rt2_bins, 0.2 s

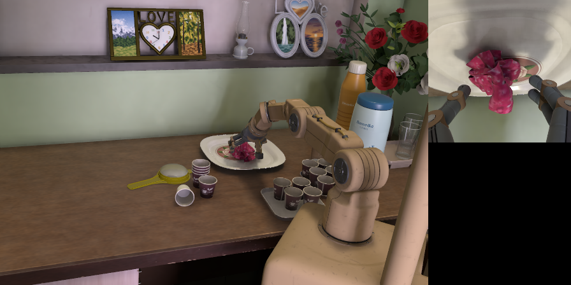R 458 -424 51, 43 -48 -77, 74 67 0, 70, tips 0 -43 122, 10 41 123, -10 42 123. Camera -39 1007 735, 35 -84 -41, -90 -42 8

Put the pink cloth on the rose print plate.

0 120 136 149 130 131 128 20 128 120 128 128 137 128 128 136 128
